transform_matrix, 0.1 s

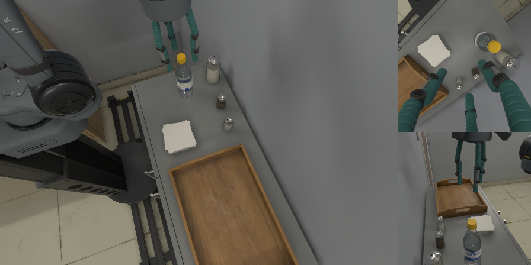R 471 -10 311, 6 -1 -100, -5 100 -1, 68. Camera 401 -392 703, 11 36 -93, 94 -33 -2
matrix: -0.997 -0.046 0.059 0.471 -0.047 0.999 -0.010 -0.010 -0.058 -0.013 -0.998 0.311; gripper: 0.068

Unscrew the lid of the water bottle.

matrix: -0.906 0.420 0.055 0.478 0.421 0.907 0.002 0.015 -0.049 0.025 -0.998 0.302; gripper: 0.047
